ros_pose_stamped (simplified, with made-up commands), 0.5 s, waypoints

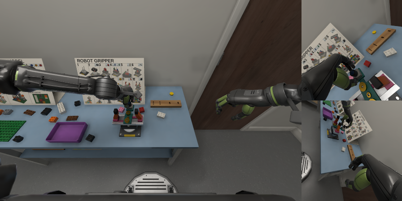R 343 -308 1042, 2 -1 -100, 64 77 0, 37, tips 15 21 124, 24 73 126, 6 73 125, -10 40 66, -21 39 60. L 461 115 968, 0 1 -100, -98 18 0, 31, tips 15 -24 125, 24 -69 126, 7 -70 125, -10 -40 66, -21 -39 59. Base. Head 0 49. Camera 100 -1 1403, 66 0 -75, 0 -100 0
right_pose: {position: {x: 0.3433, y: -0.3079, z: 1.0421}, orientation: {x: 0.341, y: 0.940, z: -0.001, w: 0.008}}
right_gripper: {position: 0.0373}
right_thumb: {thumb_x: 0.0151, thumb_y: 0.0209, thumb_z: 0.1241}
right_index: {index_x: 0.0239, index_y: 0.0730, index_z: 0.1255}
right_middle: {middle_x: 0.0062, middle_y: 0.0734, middle_z: 0.1248}
right_ring: {ring_x: -0.0098, ring_y: 0.0400, ring_z: 0.0659}
right_little: {little_x: -0.0214, little_y: 0.0386, little_z: 0.0597}
left_pose: {position: {x: 0.4611, y: 0.1146, z: 0.9682}, orientation: {x: -0.639, y: 0.769, z: 0.003, w: 0.004}}
left_gripper: {position: 0.0306}
left_thumb: {thumb_x: 0.0152, thumb_y: -0.0240, thumb_z: 0.1245}
left_index: {index_x: 0.0239, index_y: -0.0695, index_z: 0.1258}
left_middle: {middle_x: 0.0069, middle_y: -0.0698, middle_z: 0.1253}
left_ring: {ring_x: -0.0096, ring_y: -0.0404, ring_z: 0.0661}
left_little: {little_x: -0.0213, little_y: -0.0391, little_z: 0.0592}
base: {forward: 0.0000, left: 0.0000, turn_left: 0.000}
head: {pan: 0.000, tilt: 0.851}

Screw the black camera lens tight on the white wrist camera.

right_pose: {position: {x: 0.3436, y: -0.3086, z: 1.0417}, orientation: {x: 0.341, y: 0.940, z: 0.000, w: 0.008}}
right_thumb: {thumb_x: 0.0153, thumb_y: 0.0210, thumb_z: 0.1241}
right_index: {index_x: 0.0239, index_y: 0.0734, index_z: 0.1255}
right_middle: {middle_x: 0.0063, middle_y: 0.0736, middle_z: 0.1249}
right_ring: {ring_x: -0.0099, ring_y: 0.0399, ring_z: 0.0658}
right_little: {little_x: -0.0210, little_y: 0.0391, little_z: 0.0594}
left_pose: {position: {x: 0.4621, y: 0.1128, z: 0.9688}, orientation: {x: -0.922, y: 0.387, z: 0.006, w: 0.007}}
left_gripper: {position: 0.0311}
left_thumb: {thumb_x: 0.0153, thumb_y: -0.0240, thumb_z: 0.1245}
left_index: {index_x: 0.0232, index_y: -0.0700, index_z: 0.1258}
left_middle: {middle_x: 0.0068, middle_y: -0.0705, middle_z: 0.1253}
left_ring: {ring_x: -0.0096, ring_y: -0.0405, ring_z: 0.0655}
left_little: {little_x: -0.0213, little_y: -0.0391, little_z: 0.0589}
base: {forward: 0.0000, left: -0.0001, turn_left: 0.000}
head: {pan: -0.002, tilt: 0.850}
